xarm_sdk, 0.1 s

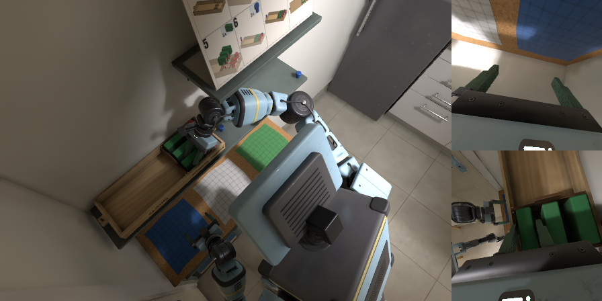R 598 -27 1137, 12 56 -82, 98 -21 0, 37. L 501 140 856, 80 -17 -57, 20 98 -1, 110. Base. Camera 253 212 1978, 27 -35 -90, -84 -54 -4
right.set_servo_cartesian([598.2, -27.4, 1137.3, 179.9, -35.1, 77.8])
right.set_gripper_position(289)
left.set_servo_cartesian([501.3, 139.7, 856.0, -179.3, 55.2, 168.9])
left.set_gripper_position(850)
base.move(0.0, 0.0, 0.0)

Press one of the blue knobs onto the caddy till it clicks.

right.set_servo_cartesian([598.1, -27.4, 1151.8, 179.8, -35.0, 77.8])
right.set_gripper_position(343)
left.set_servo_cartesian([501.1, 140.0, 856.1, -179.3, 55.2, 168.9])
base.move(-0.1, -0.1, 0.0)
